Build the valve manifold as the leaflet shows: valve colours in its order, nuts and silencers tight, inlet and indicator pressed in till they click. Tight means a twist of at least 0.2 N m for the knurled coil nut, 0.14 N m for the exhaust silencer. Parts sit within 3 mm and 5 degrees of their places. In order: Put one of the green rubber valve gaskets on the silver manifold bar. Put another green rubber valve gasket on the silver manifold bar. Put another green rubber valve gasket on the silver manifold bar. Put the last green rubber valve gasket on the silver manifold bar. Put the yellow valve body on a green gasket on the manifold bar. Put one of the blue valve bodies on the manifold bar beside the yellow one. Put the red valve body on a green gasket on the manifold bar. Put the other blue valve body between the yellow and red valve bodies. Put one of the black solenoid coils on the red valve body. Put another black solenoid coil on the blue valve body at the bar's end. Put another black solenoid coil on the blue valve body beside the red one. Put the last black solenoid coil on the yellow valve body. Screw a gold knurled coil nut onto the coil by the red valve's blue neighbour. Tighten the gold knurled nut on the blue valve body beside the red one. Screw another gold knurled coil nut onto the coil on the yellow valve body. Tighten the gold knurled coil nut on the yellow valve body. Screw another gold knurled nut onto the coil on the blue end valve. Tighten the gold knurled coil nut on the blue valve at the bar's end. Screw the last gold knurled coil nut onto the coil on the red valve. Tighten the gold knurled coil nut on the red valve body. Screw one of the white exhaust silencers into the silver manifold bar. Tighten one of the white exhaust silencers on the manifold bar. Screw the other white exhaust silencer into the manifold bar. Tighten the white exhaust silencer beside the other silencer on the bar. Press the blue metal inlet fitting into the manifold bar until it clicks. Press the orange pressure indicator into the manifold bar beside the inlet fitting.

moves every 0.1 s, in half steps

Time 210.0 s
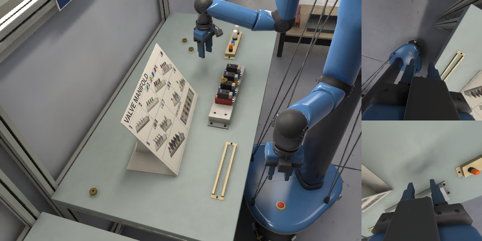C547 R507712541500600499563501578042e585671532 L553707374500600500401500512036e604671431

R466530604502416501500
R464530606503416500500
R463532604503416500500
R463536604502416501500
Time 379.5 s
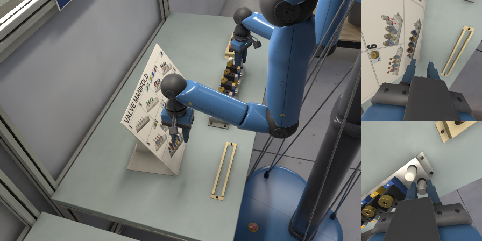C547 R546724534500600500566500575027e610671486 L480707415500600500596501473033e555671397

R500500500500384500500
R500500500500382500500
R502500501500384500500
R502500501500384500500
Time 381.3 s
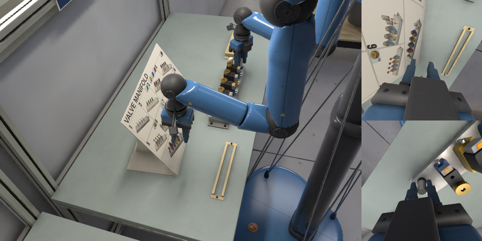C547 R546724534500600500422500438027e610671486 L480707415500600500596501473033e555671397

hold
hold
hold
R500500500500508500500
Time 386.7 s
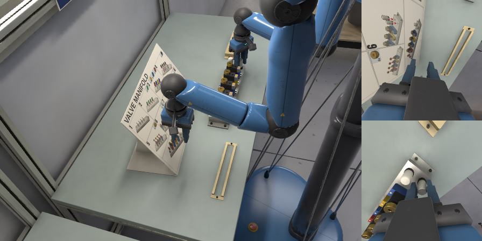C547 R546724534500600500581500558027e610671486 L480707415500600500596501473033e555671397

hold
hold
R500498500500500500472
hold
hold
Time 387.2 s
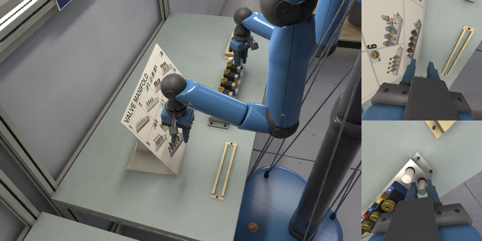C547 R546724534500600500578500562022e610671486 L480707415500600500596501473033e555671397

hold
R500500500
hold
R500500500500508500500
R500500500500542500500
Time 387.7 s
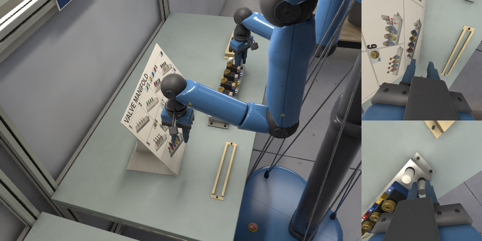C547 R546724534500600500580500561020e610671486 L480707415500600500596501473033e555671397

R500500500500580500500
R500500500500596500500
R500500500500598500500
R500500500500600500500
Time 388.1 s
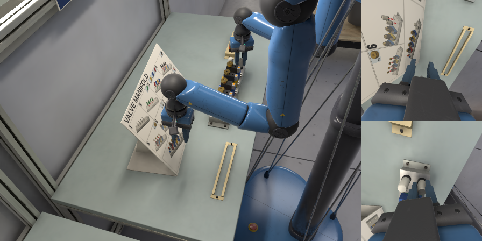C547 R546724534500600500600500498020e610671486 L480707415499600500596501473033e555671397

R500500500500600500500
R500500500500598500500
R500500500500598500500
R500500500500600500500
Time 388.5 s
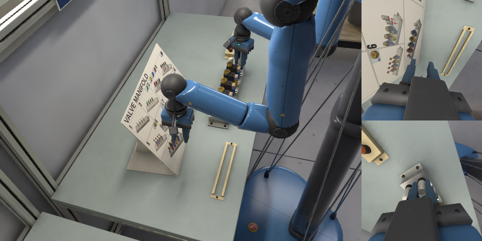C547 R546724534500600500572500430020e610671486 L480707415499600500596501473033e555671397

R500500500500600500500
R500500500500602500500
R500500500500596500500
R500500500500560500500
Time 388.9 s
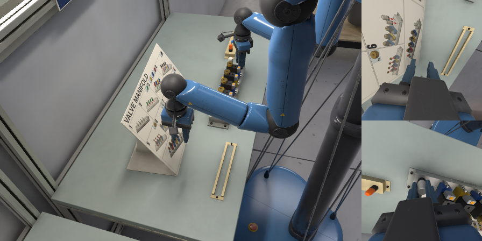C547 R546724534500600500515500401021e610671486 L480707415500600500596501473033e555671397

hold
R500500500500506500500
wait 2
R500500500500502500510
R500500500500502500507
hold
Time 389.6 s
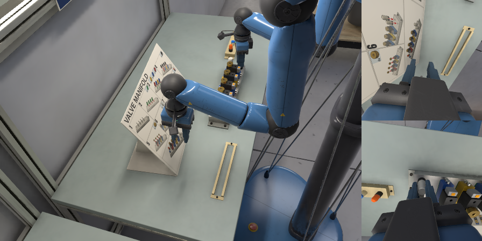C547 R546724534500600500498500400020e610671486 L480707415500600500596501473033e555671397

hold
hold
hold
R500498500
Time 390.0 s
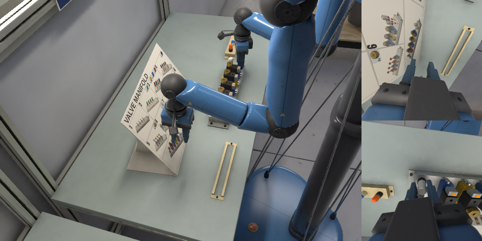C547 R546724534500600500497500400027e610671486 L480707415500600500596501473033e555671397

R500482500
R500466500
R501456506500496500500
R500454516500488500507
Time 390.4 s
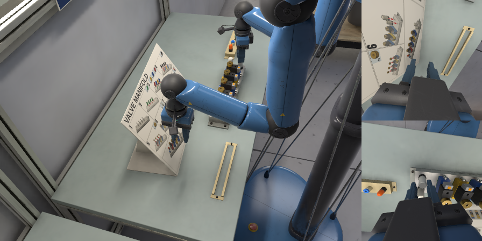C547 R546717535500600500500500400027e609671486 L480707415500600500596501473033e555671397

R498466540500468500500
R496482567500448500500
R495498590500432500500
R495510603501420498500
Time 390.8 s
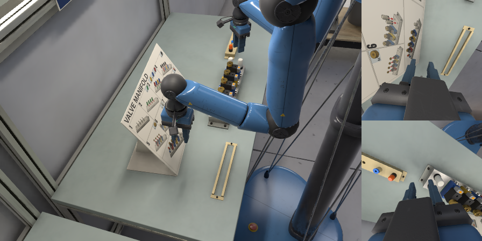C547 R545714551499600500541500409034e602671493 L480707415499600500596501473033e555671397

R497518607501416498500
R497524607500416500500
R496526601500420500500
R496526593503426500500
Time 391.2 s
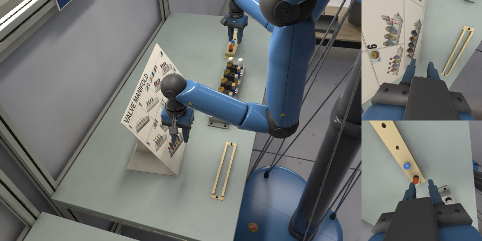C547 R544719573500600499586500450034e592668508 L480707415499600500596501473033e555671397

R496526577503438500500
R497524560502450501500
R499522538502468501500
R499518520500484500500
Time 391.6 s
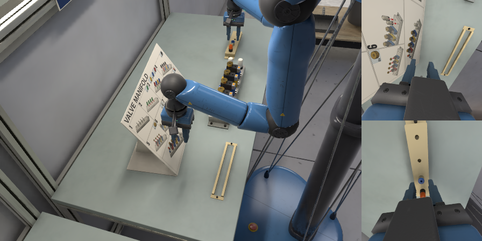C547 R544725585500600499598500480034e588664518 L480707415500600500596501473033e555671397

R499510507501494498500
hold
hold
R501498498
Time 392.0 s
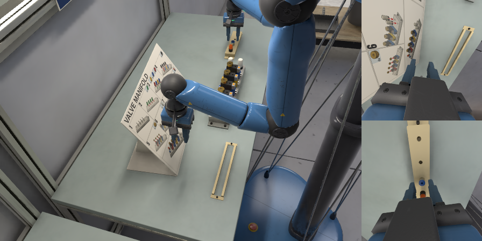C547 R544725585500600500598500481034e587664518 L480707415500600500596501473033e555671397

hold
R500502500
R500516500
R500528500
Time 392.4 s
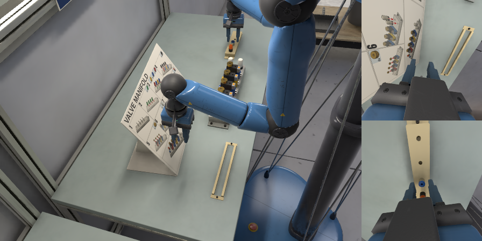C547 R544728585500600500598500481034e587664518 L480707415500600500596501473033e555671397

R500528500
R500520500500500500465
R500510500
hold
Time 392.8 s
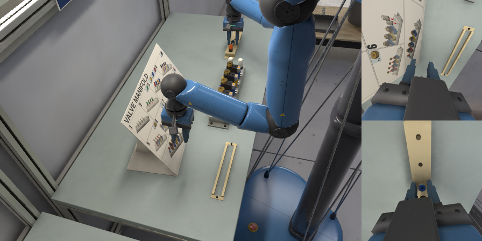C547 R544732585501600500598499481020e587664519 L480707415500600500596501473033e555671397

R500500500
hold
hold
R500496500
R500480500
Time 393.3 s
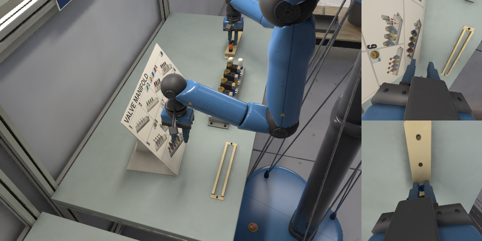C547 R544731585500600500598500481017e587664519 L480707415500600500596501473033e555671397

R501458498
R505432491499496502500
R508416478499492502500
R518430450500486500500
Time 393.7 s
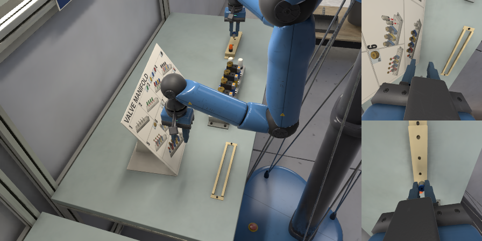C547 R545716582499600501599501485017e588665516 L480707415500600500596500473033e555671397

R530454421498478499500
R533478400498470499500
R531492388498466499500
R520500382498464499500
